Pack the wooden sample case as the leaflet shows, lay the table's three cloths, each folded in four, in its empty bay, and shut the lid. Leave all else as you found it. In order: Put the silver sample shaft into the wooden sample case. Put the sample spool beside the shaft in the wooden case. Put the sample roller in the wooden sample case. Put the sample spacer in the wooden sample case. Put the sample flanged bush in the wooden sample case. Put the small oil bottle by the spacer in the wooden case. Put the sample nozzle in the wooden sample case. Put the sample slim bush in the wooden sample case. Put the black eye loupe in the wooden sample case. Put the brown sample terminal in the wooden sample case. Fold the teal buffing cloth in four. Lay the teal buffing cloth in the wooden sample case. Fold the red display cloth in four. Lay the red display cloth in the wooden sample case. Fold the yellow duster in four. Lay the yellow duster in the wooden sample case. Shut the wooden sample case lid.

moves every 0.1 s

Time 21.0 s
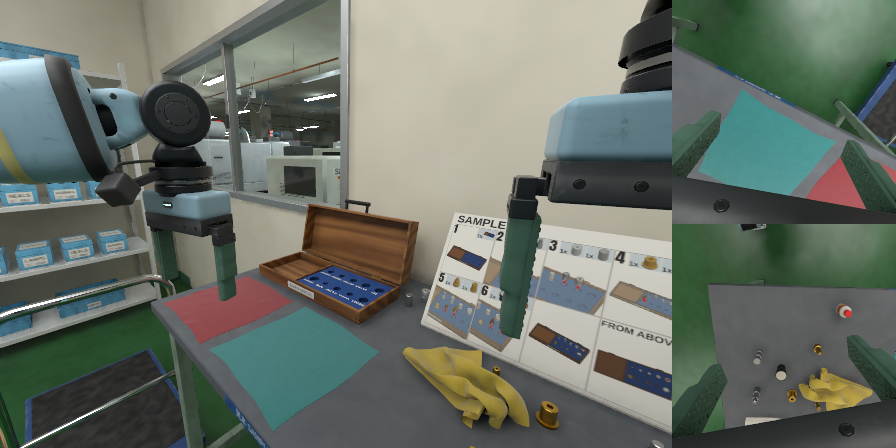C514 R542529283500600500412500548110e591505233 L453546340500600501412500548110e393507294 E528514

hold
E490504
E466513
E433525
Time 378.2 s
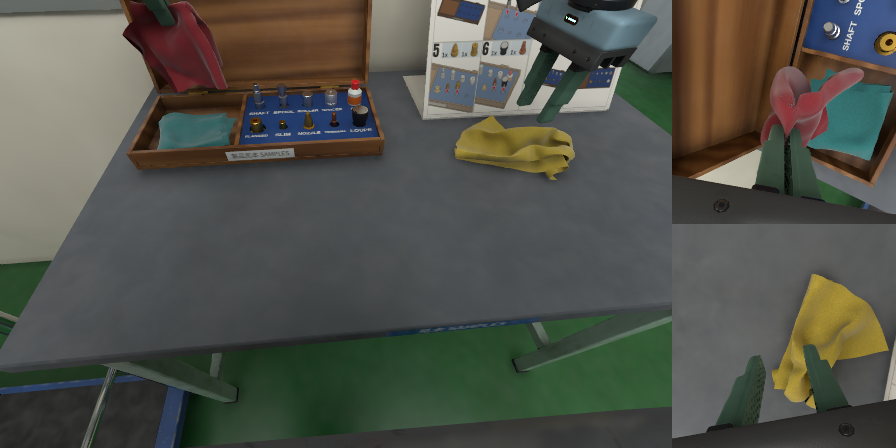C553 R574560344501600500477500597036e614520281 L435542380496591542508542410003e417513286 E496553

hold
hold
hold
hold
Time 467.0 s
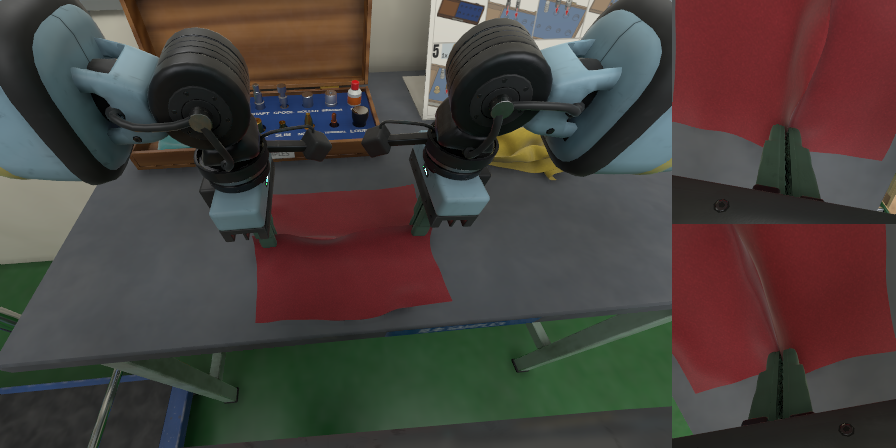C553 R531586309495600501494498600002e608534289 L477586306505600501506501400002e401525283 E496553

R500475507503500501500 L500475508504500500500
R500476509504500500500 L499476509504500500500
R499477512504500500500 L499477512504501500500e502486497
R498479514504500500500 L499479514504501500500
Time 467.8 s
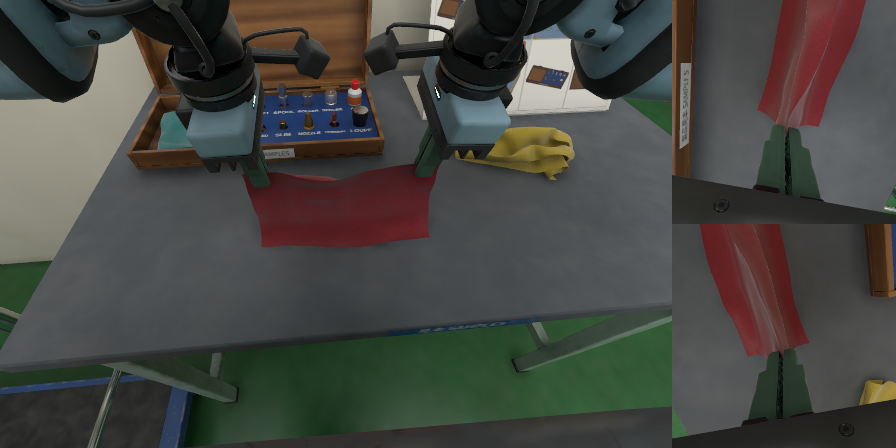C553 R530566321493599516494484599002e605526289 L476566318504599515506515401002e403516282 E496553

R499487524507500500500 L499488524507500500500
R498487525507500500500 L499488525507500501500
R498488525507500500500 L498487525507500501500
R499488525507500501500 L498487525507500500500
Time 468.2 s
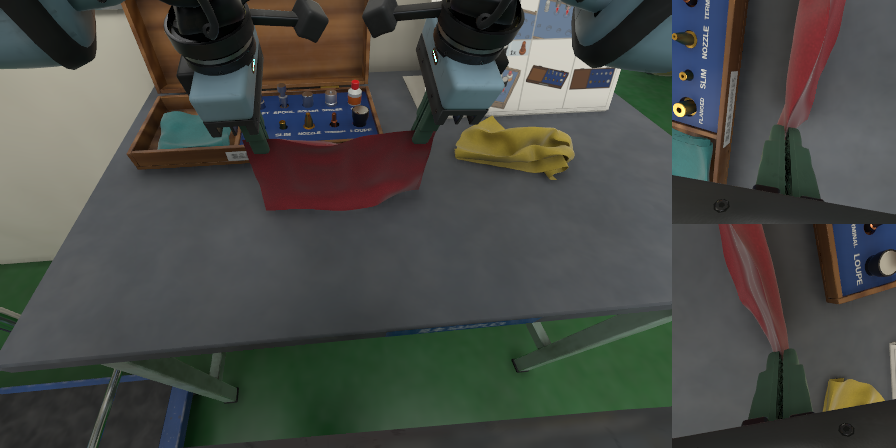C553 R530561332493597525494474596002e603524290 L476561329504597525505525403002e405515282 E496553

R498488524507500501500e495493501 L498488524507500500500e505494500
R498488522506500500500 L499489523506500500500e506493500
R499490519505500500500 L499490520506500500500
R499492516505500501500 L499492516505500500500
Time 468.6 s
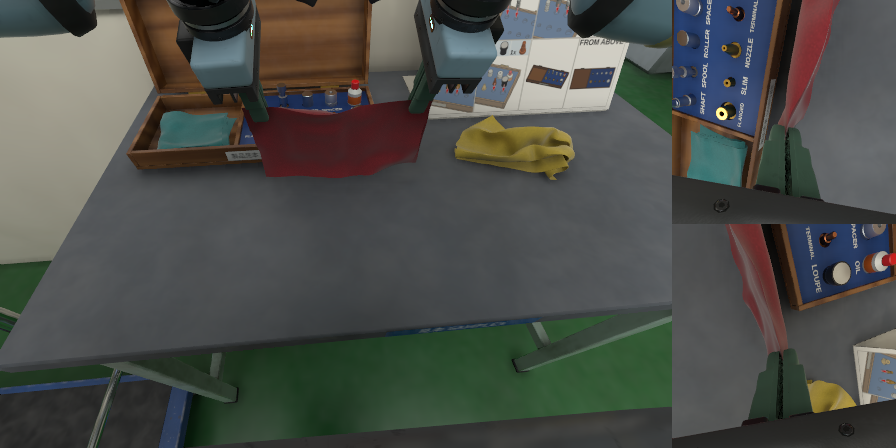C553 R529556341493594533494466594002e600521291 L475556338504594533505533406002e407512282 E496553

R499494512 L499494512503500500500
R500496508502500500500 L500496508502500500500
R500498504 L500498504
L500500501501500500500
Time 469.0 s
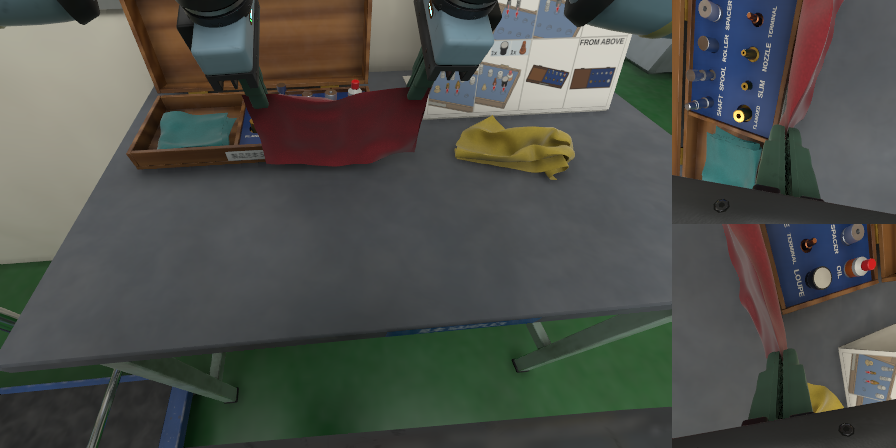C553 R529554345492593536494463593002e599521291 L475554342504593536505536407002e408512282 E496553

hold
hold
hold
hold
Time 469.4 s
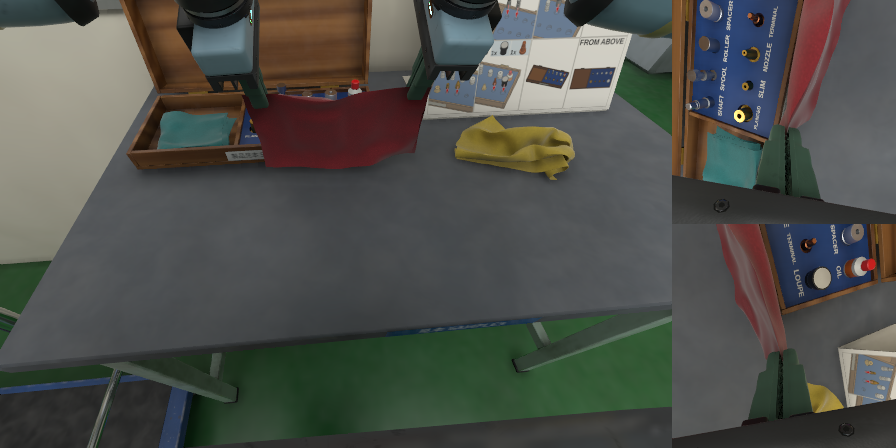C553 R529554345492593537494463593002e599521291 L475554342504593537505537407002e408512282 E496553

hold
hold
hold
hold
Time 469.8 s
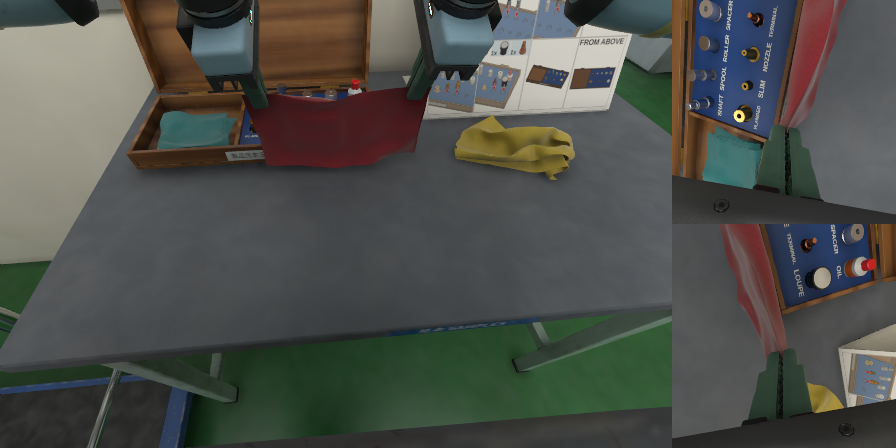C553 R529554345492593537494463593002e599521291 L475554342504593537505537407002e408512282 E496553

hold
hold
hold
hold
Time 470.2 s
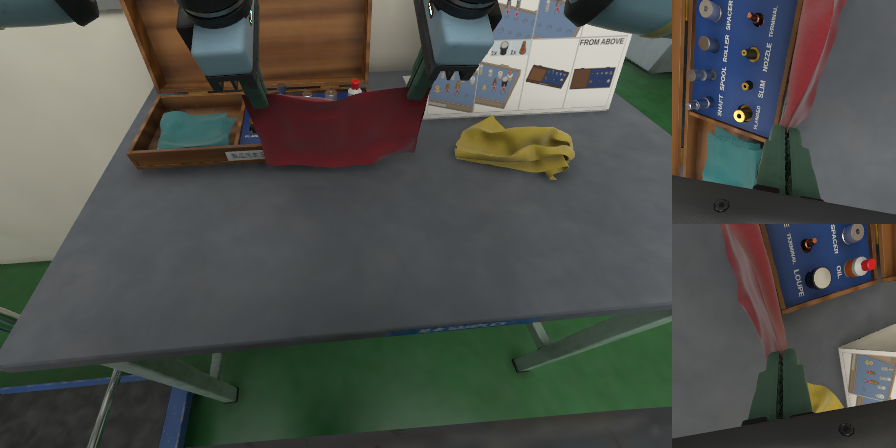C553 R529554345492593536494463593002e599521291 L475554342504593537506537407002e408512282 E496553

hold
R500502500501500500500 L500502500
R500504501 L500504500501500501500
R500507502502500500500 L500507501502500501500
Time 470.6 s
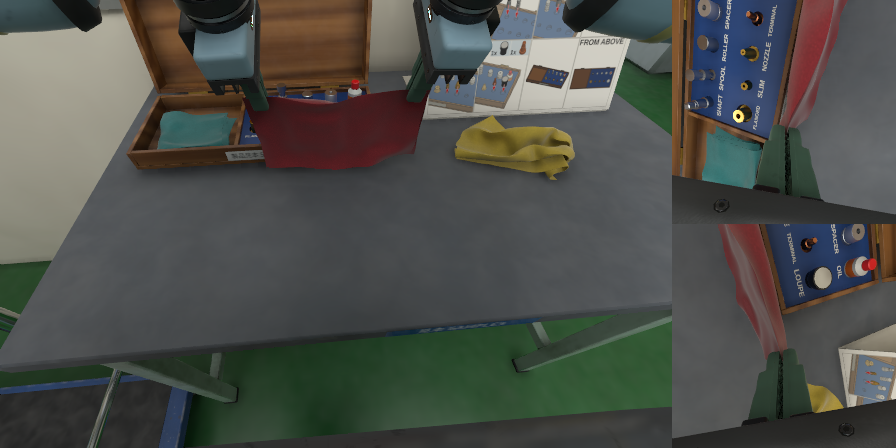C553 R529555345492592537494462592002e599521291 L475555342503593538505537407002e408512282 E496553

R501510502502501500500 L500509502502500500500
R501513501503501500500 L499512501503500500500
R500514500503500500500 L499514500503500500500
R500513497503500500500 L500513497503500500500
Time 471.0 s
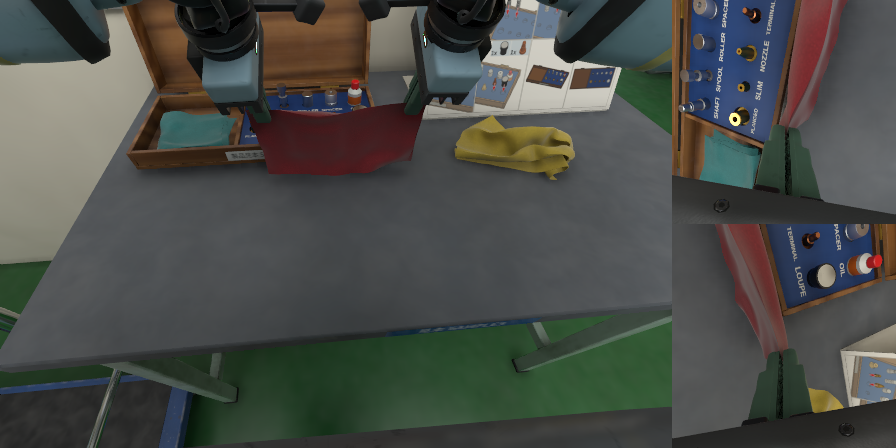C553 R529560346492591541495459591002e601524291 L475559342503591541505541409002e406514283 E496553

R501512494503500500500 L500512493503500500500
R502510490503500500500 L500510489503500501500
R501507486503500500500 L501508486503500501500
R501506484503500500500 L501506484503500500500
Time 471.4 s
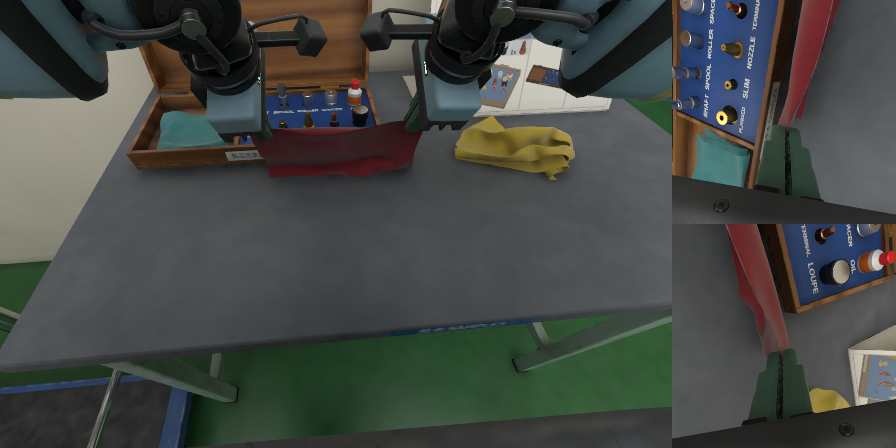C553 R529564341492589545495455589002e604526290 L475564338502589545505545411002e404516282 E496553

R501507484503500500500 L501506484503500500500
R501508484503500500500 L501507484503500500500
R501508485503500500500 L501508484503500500500
R501508485503500500500e507500496 L500509484502500500500
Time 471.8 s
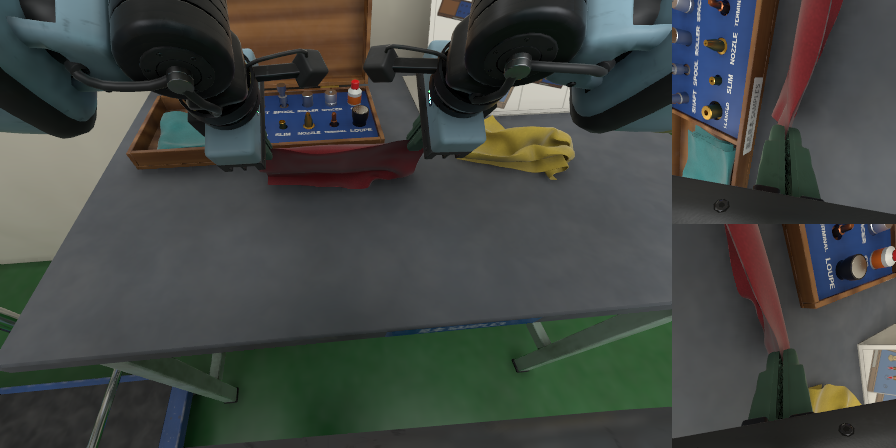C553 R530568334492587549495450587002e607527288 L475567330503587549505549413002e401516281 E496553

R500509485502500501500 L501509485502500501500
R501509485502500501500 L501510485502500501500
R502510485502500500500 L501510485502500500500e499500499
R501510486503500500500 L501510486502500500500e499499499
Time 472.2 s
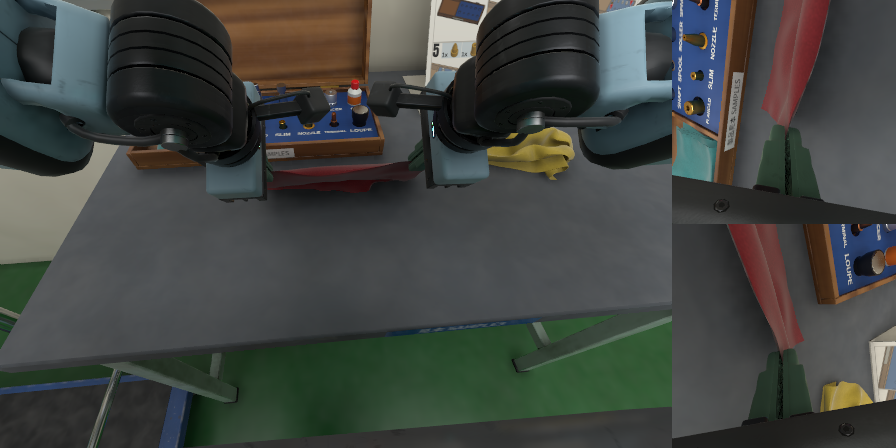C553 R530572327492585552495447585002e610528287 L475572324502585552505552415002e400517280 E496553

R500511486 L501510486503500500500
R501511486502500500500 L501511486
R501512487 L500512487501500500500
R501513487 L500513487
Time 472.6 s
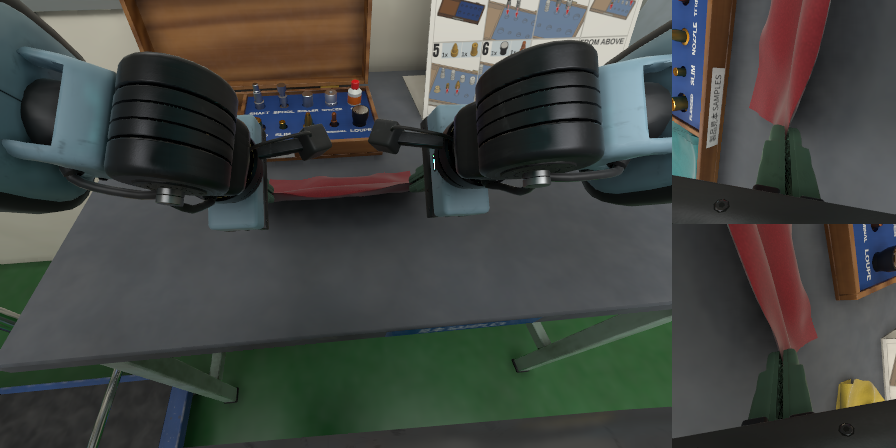C553 R531577322492584554496445584002e611531286 L476576318502584554505554416002e399518280 E496553

R500513488 L501513488
R501512489 L501513488
R501512489 L501512489
R501511491 L501511491
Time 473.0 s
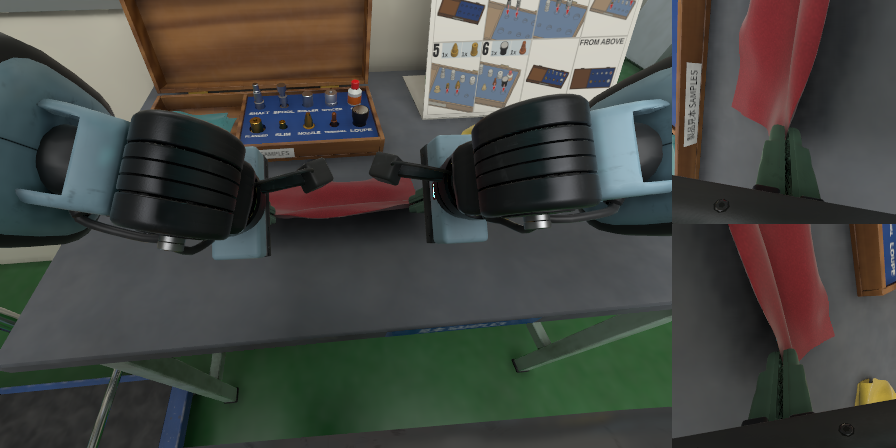C553 R531581317492584554495445584002e612534286 L476581314502584554505554416002e400520281 E496553

R500509493 L501509493
R500506495 L500507494
R500504496 L500504496
hold
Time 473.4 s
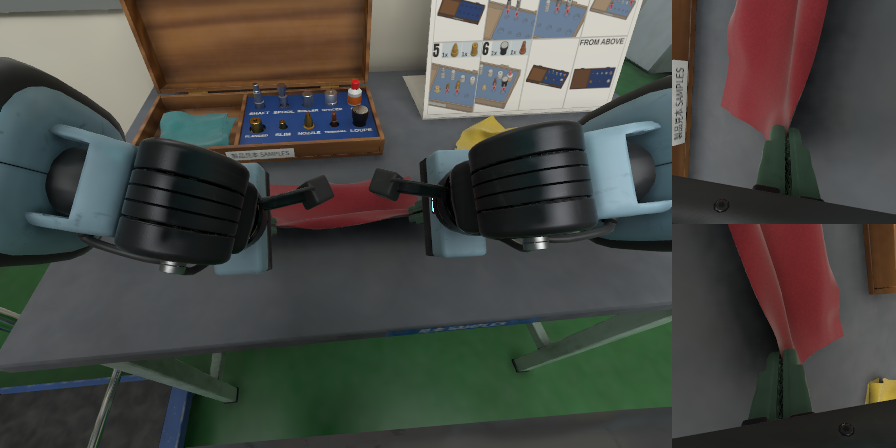C553 R531584315492584554495445584002e612535286 L476584311502584554505554416002e400522282 E496553

hold
L500500500
R500500500
R500500500500500500520 L500500500500500500520
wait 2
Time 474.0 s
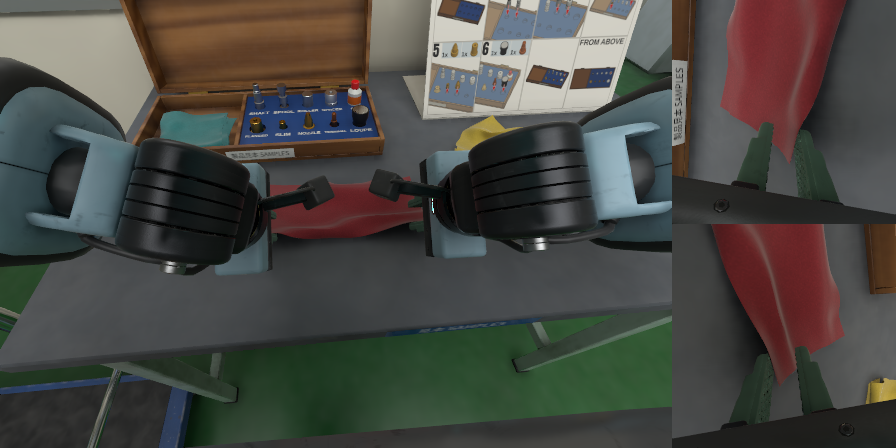C553 R531584315492584554495446584022e612535286 L476584311502584554505554416022e400522282 E496553

hold
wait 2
R500498499 L500495497
R500495497 L500490494
R501491495e501491498 L499483491e499487495
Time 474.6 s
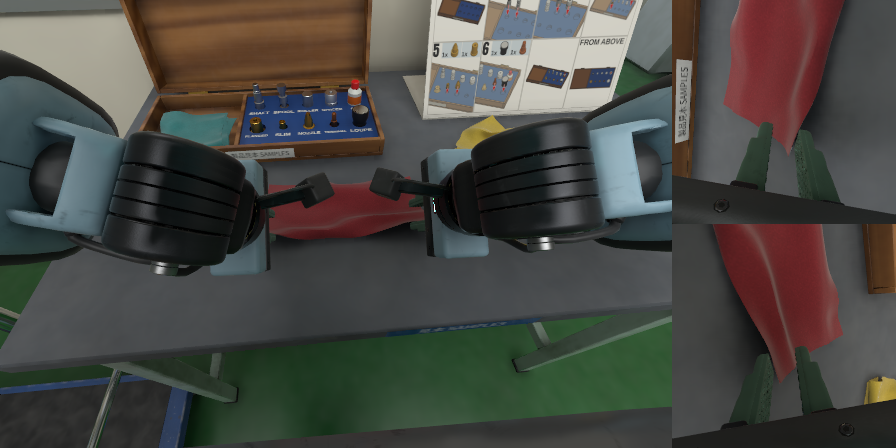C553 R531583314492584554495446584022e612535286 L476582310502584554505554416022e400521282 E496553

R501488493 L500479489500500500504e498482494
R502484492 L501478490498503501500
R503482492500500500503 L501481493495506503504
R505482494499500500500 L502487498492509505500
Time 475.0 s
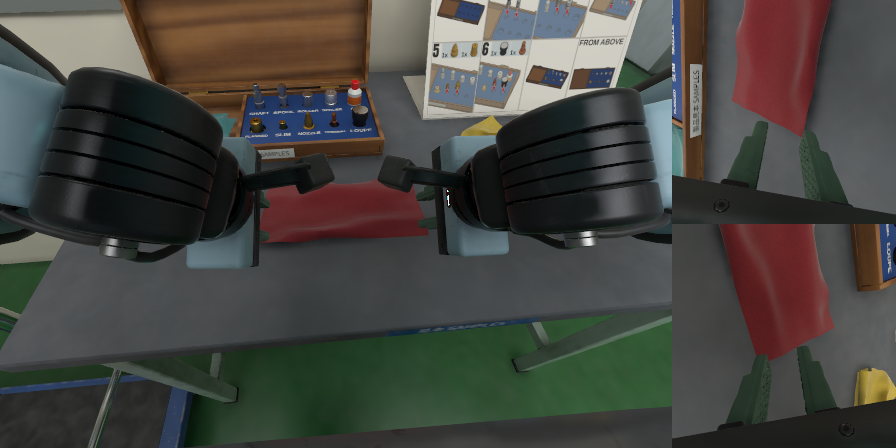C553 R532576311492584554495445584025e613530285 L476573306503586550498550414030e399515279 E496553

R507485497497500499500 L503492503490511505504
R510488501495500499500 L504495505490513505500
R512490505492500499500 L503496505490513506504
R515492508491501498500 L504496504490513506500
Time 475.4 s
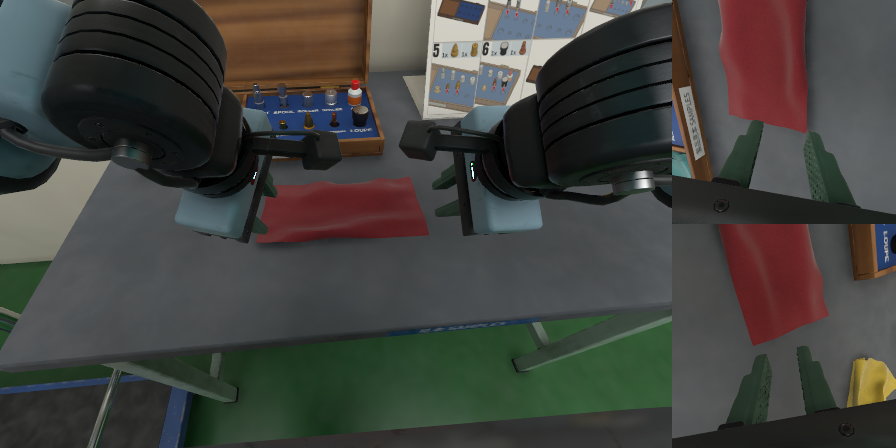C553 R536572311493587548495452587025e616528282 L478571308503592538480538409038e400514279 E496553

R516494509491501498503 L504496504489513506503
R516494509491500498500 L503496504489513506500
R516494509491500498500 L502496505490513506504
R516494510491500498500 L503496505490513506500
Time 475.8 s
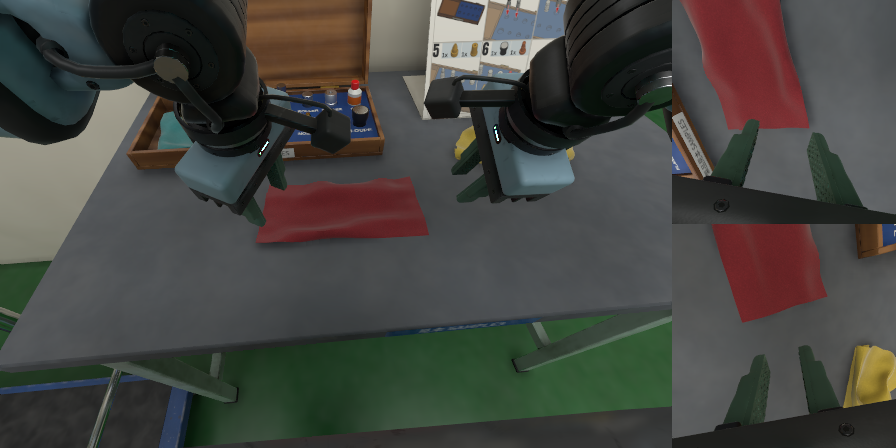C553 R543568315496594534494466594028e619527279 L479569310500598521458519411045e404514281 E496553

R516494510491501498500 L503496505490512506504
R516494510491501498500 L503496505490512506500
R516495510492501498503e501496498 L503497505490513505503
R516496512493500499500e501497498 L507499506493515504500
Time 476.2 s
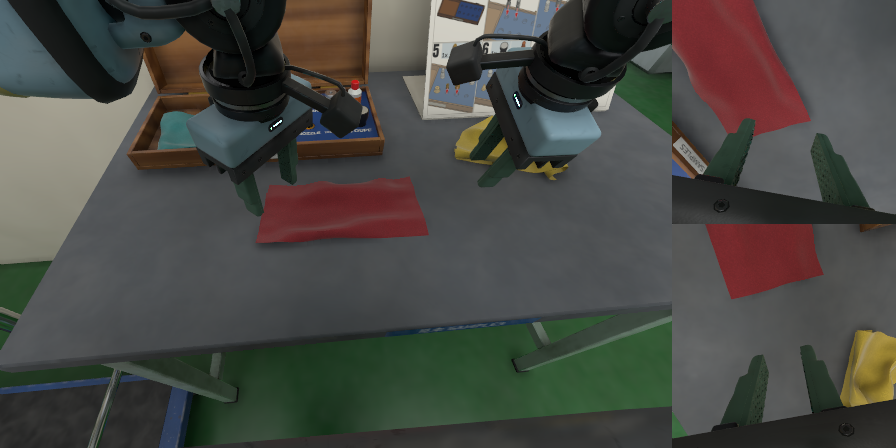C553 R550566320498598522494478597031e620527278 L481568312494600506440502420052e410515284 E496553

R516496514494500499500e501500499 L511502507496516502503
R516497516495500499500e501499499 L514504507498517500500
R516498517496500499500e501499499 L516505508499517499503
R517499517496500500500 L516506508499517499500
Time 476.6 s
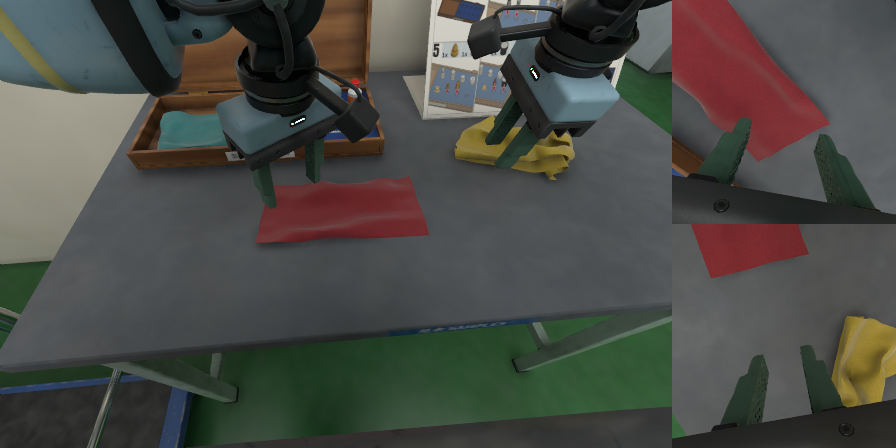C553 R557565326499599515494485599031e621526278 L487569315495600504422499437058e416517287 E496553

R517499517496500500500 L516506508499517499503e513505505
R516499518496500499500 L516506508499517499500e514505505
R516499517496500499500 L516506508498517499503e514507505
R516499517496500500500 L516506508498518499500e515507505
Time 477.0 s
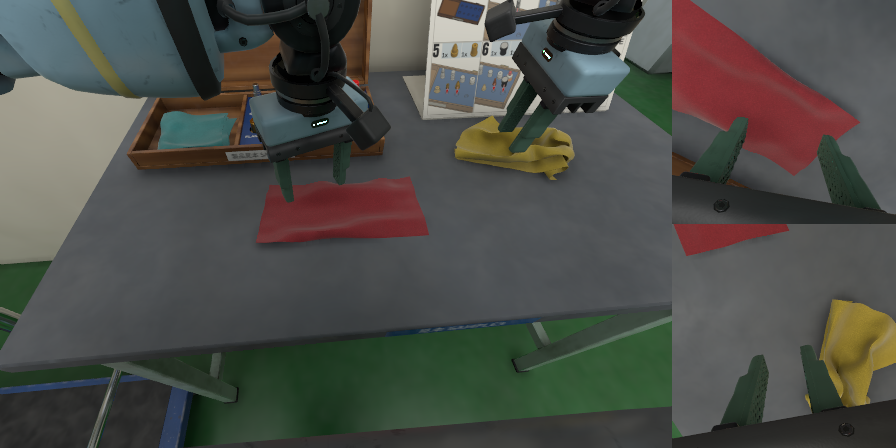C553 R564564334499600508494492599031e620526279 L494572318497600503409499459064e423520290 E496553

R516498517496500500500 L516506508499518499503e514506504
R516498517496500499500 L515506508499517499500
R515499516496500499500 L514506507499516499500
R513499514 L512504506499513499500
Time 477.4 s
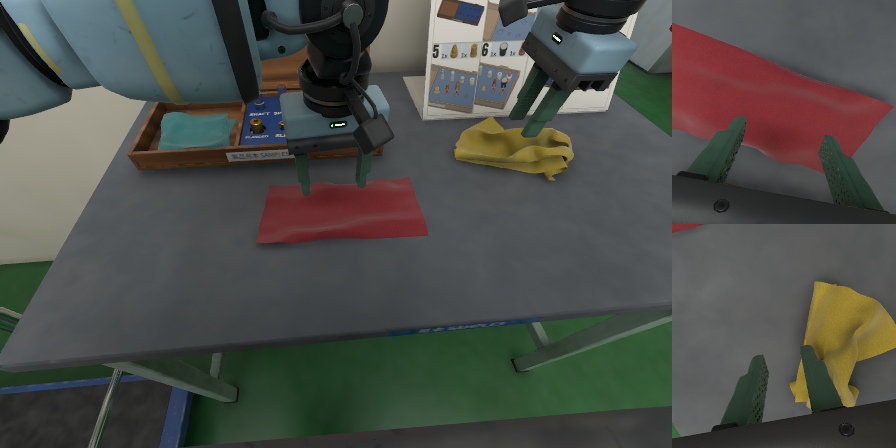C553 R570564340499600503494497600031e617526281 L499574321499600501402499481067e429523291 E496553

R511499511498500500500 L510503505499511499503
R508499507498501500500 L508502504499508499500
R504500505 L505502503500505499500
R502500503500500499500
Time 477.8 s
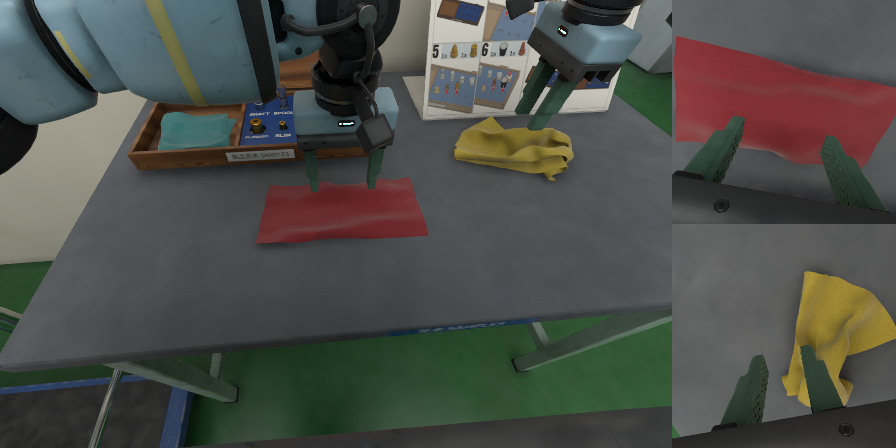C553 R574564344499600500494500600031e616526282 L503576323500600500400500494070e433525292 E496553

L501500500500501500500
hold
hold
L500505500
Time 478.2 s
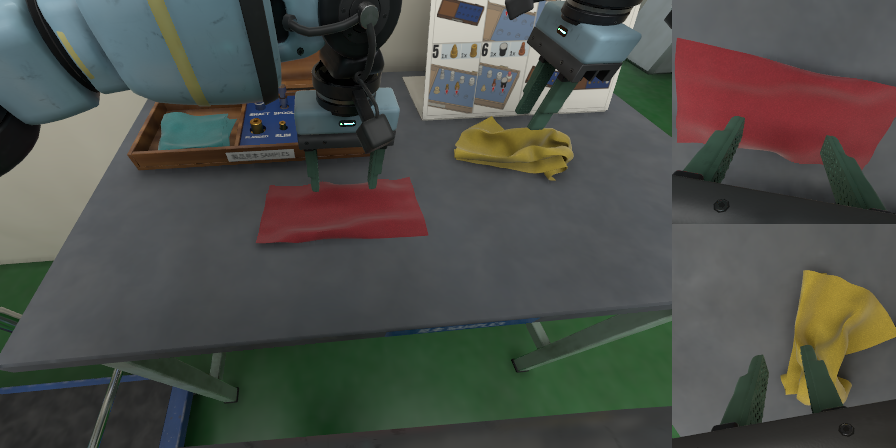C553 R574564344500600501494499600031e615526282 L503576323500600500400500494070e433525292 E496553

L499510499
L499517499
L500522499
L500525499
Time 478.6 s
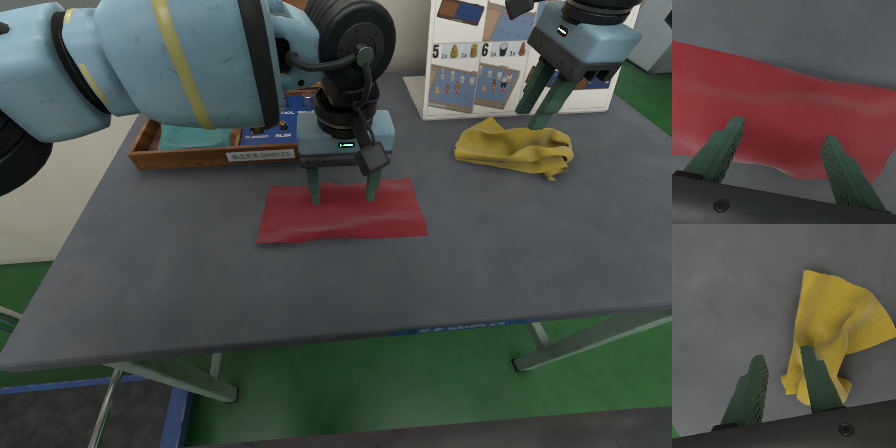C553 R574564344500600501494499600031e615526282 L503584323500600500400500494070e432528293 E496553

L500524499
L500519499
L499513499
L500506499
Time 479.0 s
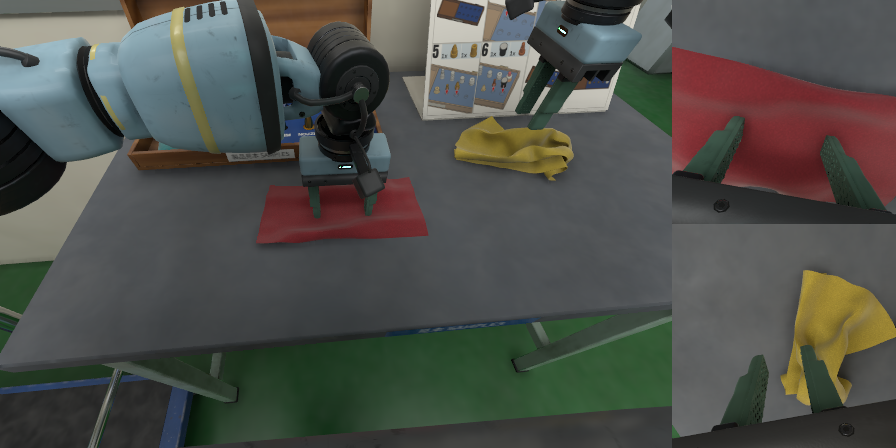C553 R574563344500600501494499600031e615526282 L503590323500600500400500494070e432533293 E496553

hold
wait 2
L500503500499500500490
L500503500499500500490
L500503500500500500490
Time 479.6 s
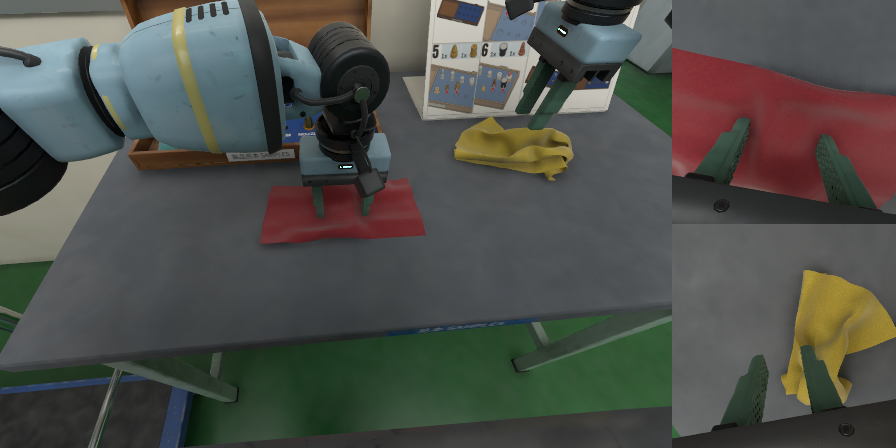C553 R574564344500600501494499600031e615526282 L503590323500600500400500494060e432533293 E496553

hold
L499503499500500500497
hold
hold
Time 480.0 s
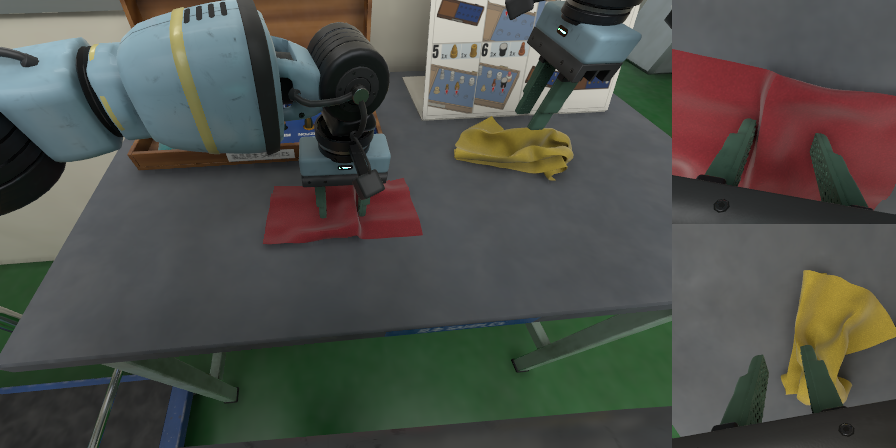C553 R574564344500600501494499600031e615526282 L503590322500600501400500494051e432533293 E496553

L500503500499500501490
L500503500499500501490
L500503500499500500494
hold
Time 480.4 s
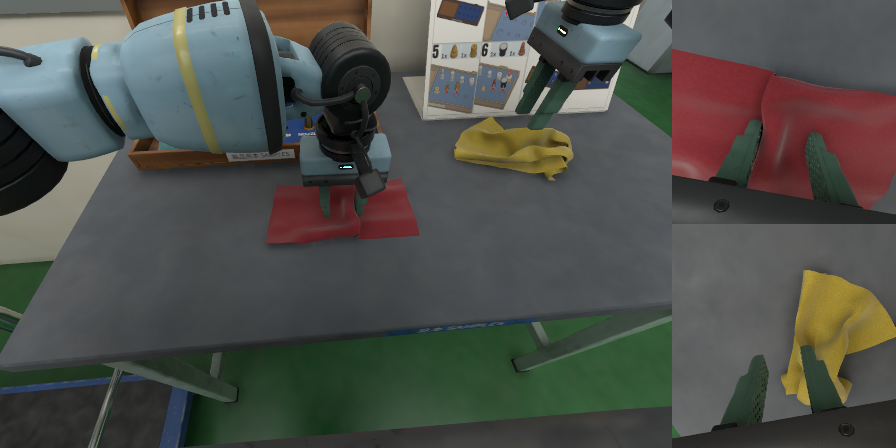C553 R574563344500600501494499600031e615526282 L503590323500600500400500494035e432533293 E496553

hold
hold
L499503500500500500490
L499503500500500500490
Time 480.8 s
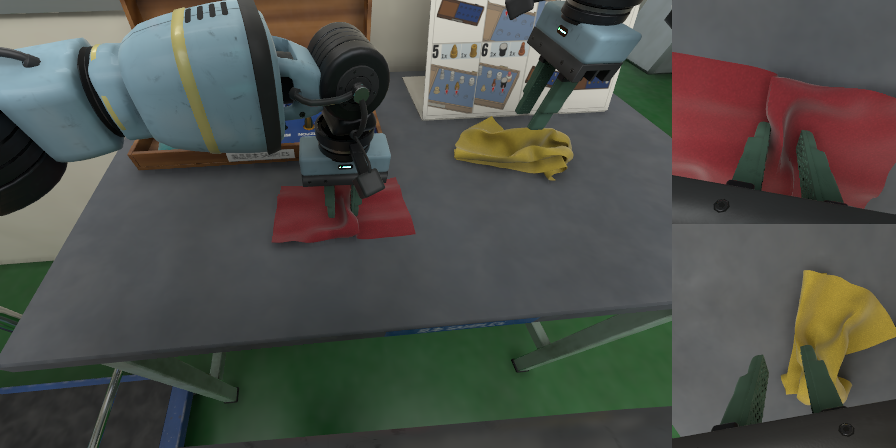C553 R574563344500600501494499600031e615526282 L503590323500600500400500494025e432533293 E496553

L499503500500500501492
hold
hold
hold
hold
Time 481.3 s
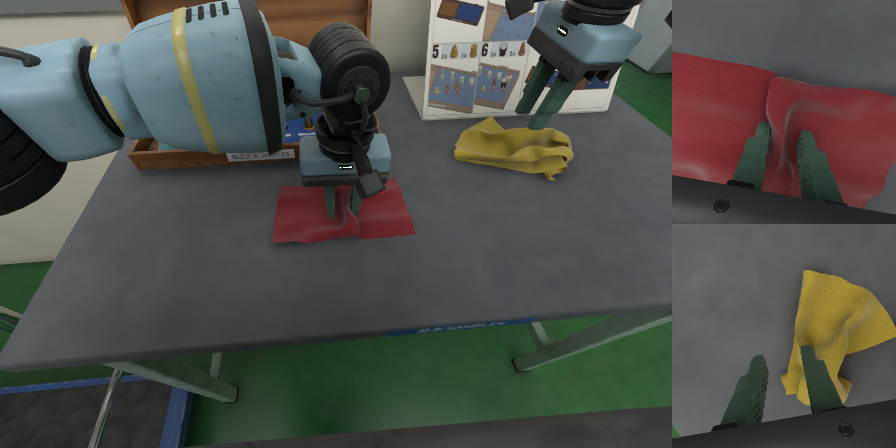C553 R574563344500600501494499600031e615526282 L503590323500600500400500494025e432533293 E496553

hold
hold
hold
L499503500499500500491
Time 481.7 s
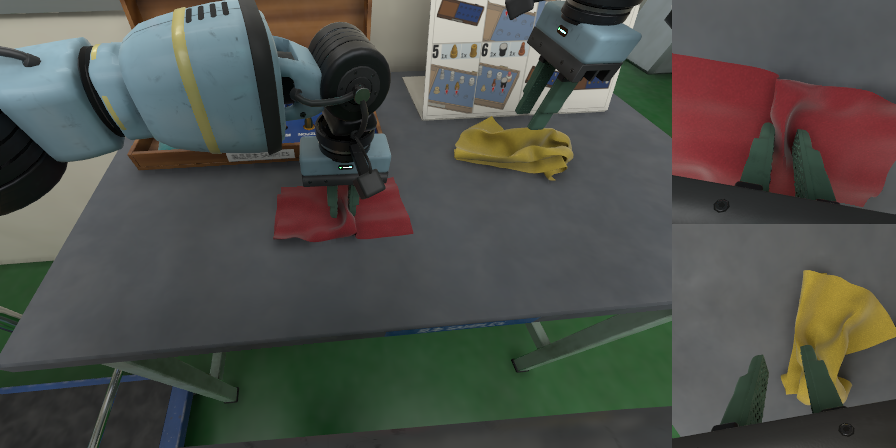C553 R574563344500600501494499600031e615526282 L503590323500600500400500494011e432533293 E496553

L499503500499500500491
hold
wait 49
L499499500
L499494500
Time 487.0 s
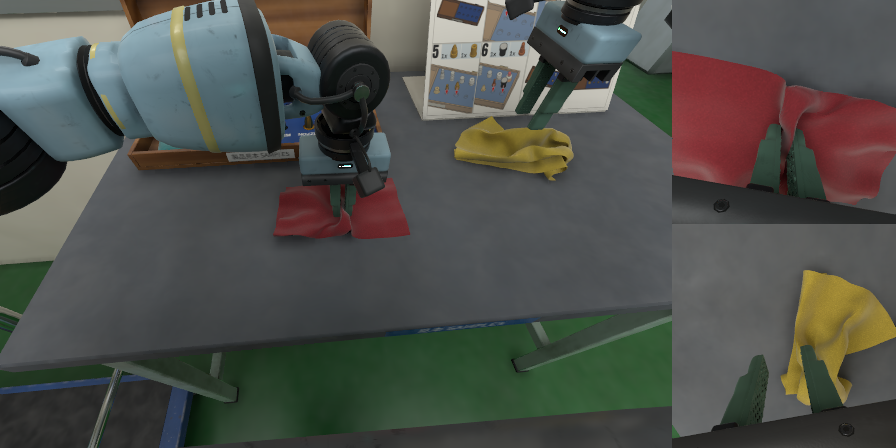C553 R574563344500600501494499600031e615526282 L503590322500600500400500494008e432533293 E496553

L499486501500500500495
L500477501
L499469501
Re500501500 L499465501e502479497
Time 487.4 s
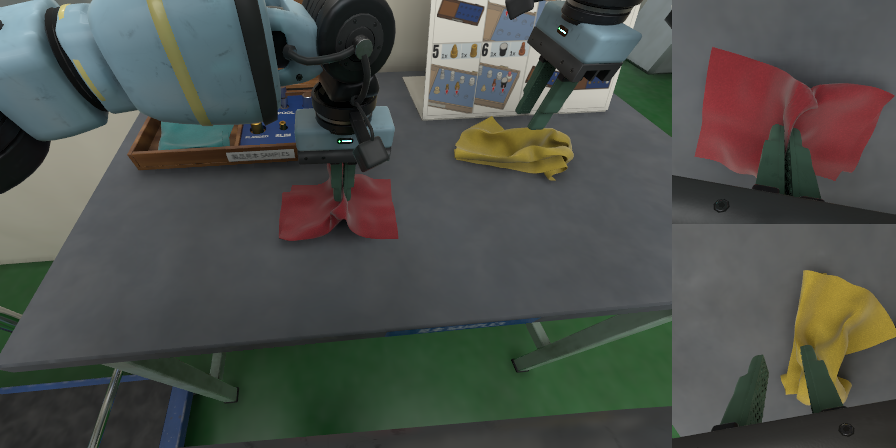C553 R574563344500600501494499600031e615526282 L502579323500600500400500494002e432528293 E496553

L498464501
L497464501500499501500
L494467502500498500500
L491472503500497500500
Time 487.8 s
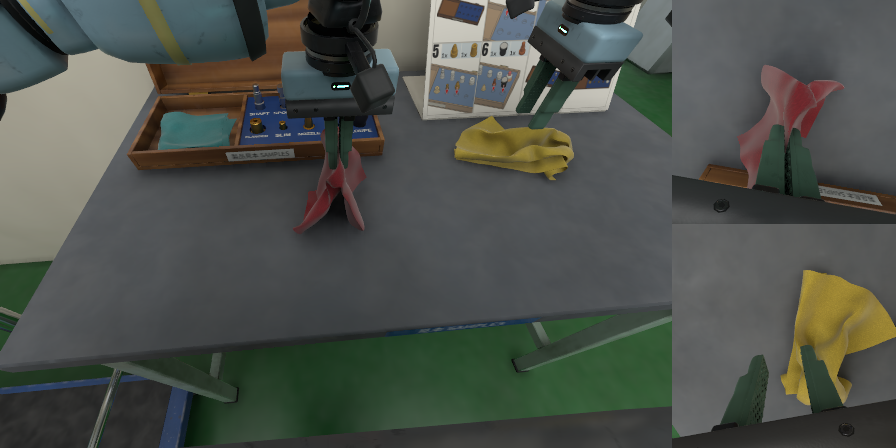C553 R574563344500600501494499600031e615526282 L500564323500600500400500492002e432520291 E496553

L487477504501493498500
L485481504502489497500
L482485505502486497500
L481489506502486497500
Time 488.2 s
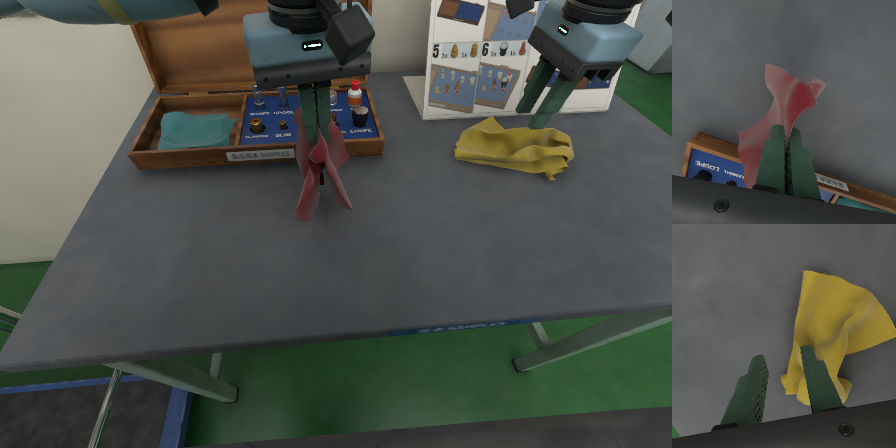C553 R574563344500600501494499600031e616526282 L495557325503600502402504479002e426516289 E496553

L479491506502486496500
L478491506502486496500
L478491506502485497500
L478492506502486497500
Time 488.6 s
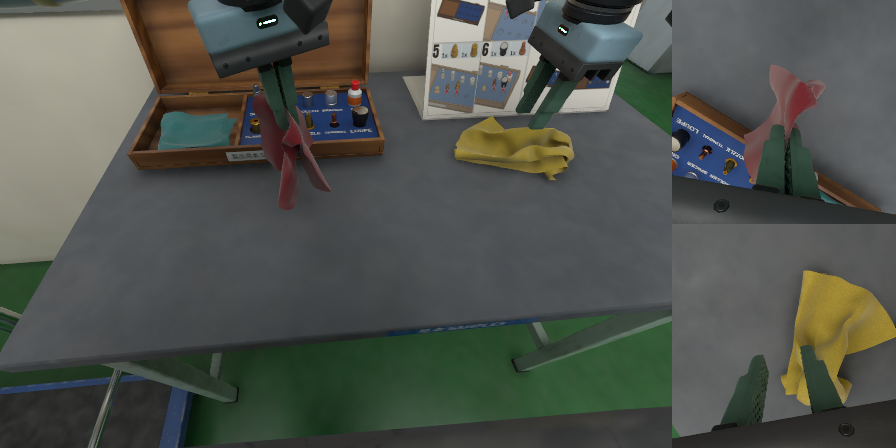C553 R574563344500600501494499600031e616526282 L484552328508599507411510456002e416515286 E496553

L478492506502486497500e480494491
L478492507502486497500
L478492506502486497500
L478492506502486496500
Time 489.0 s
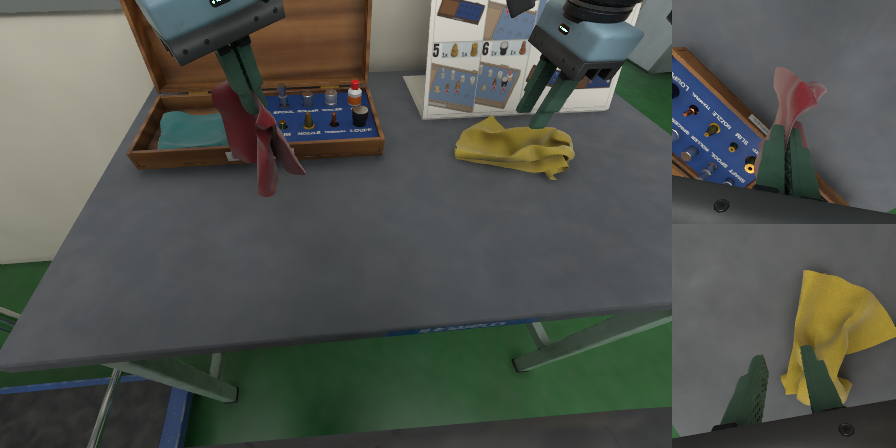C553 R574563344500600501494499600031e615526282 L475549330511599512422516439002e408513283 E496553

L478491506502486496500
L478491507502486497500
L478492508502486497500
L478493509502486497500
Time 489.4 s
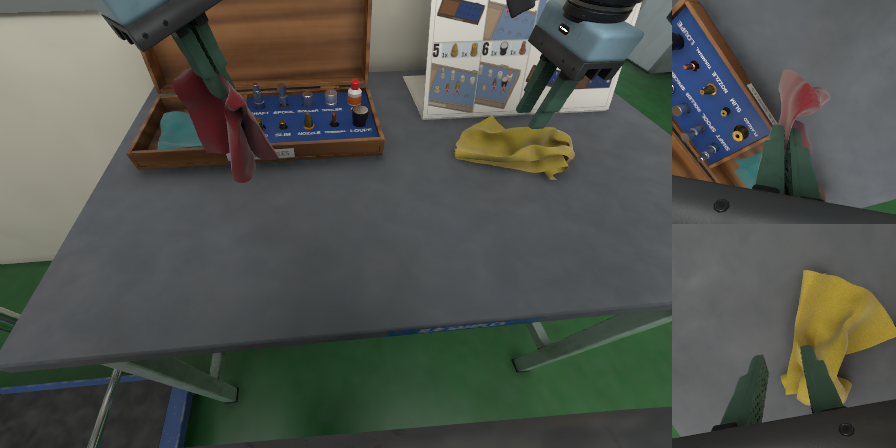C553 R574563344500600501494499600031e615526282 L465545334513598518438522425002e401513279 E496553

L479494511502486497500
L480495513503486497500
L481496517506487497500
L481497521508487498500
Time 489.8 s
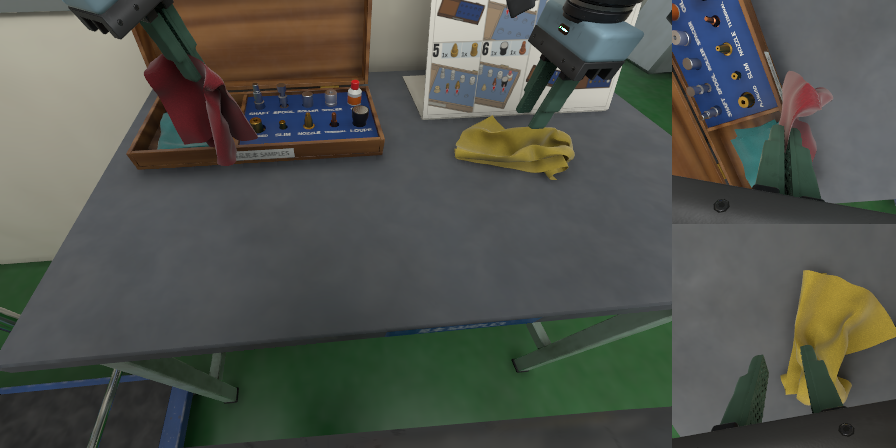C553 R574563344500600501494499600031e615526282 L457543340513595527455530416002e396513276 E496553

L482499524508488498500
L483500526508488498500e496499497
L482501527509488498500
L483499527509488498500
